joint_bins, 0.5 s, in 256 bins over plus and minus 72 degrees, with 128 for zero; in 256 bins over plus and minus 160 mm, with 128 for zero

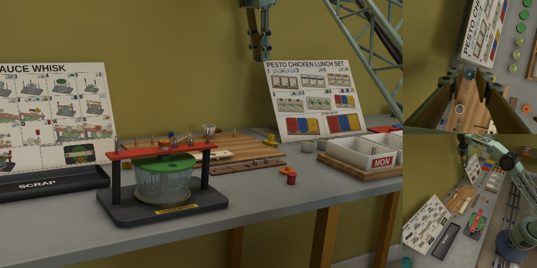R joints 103 51 37 -13 87 71, -284 -987 1155, -24 -3 -97, -10 99 -1, 30. Torso joints 22. Base. Camera 651 259 1303, -48 -83 -28, -87 48 6

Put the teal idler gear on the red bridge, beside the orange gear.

122 110 162 127 112 135 1 128 128 128 128
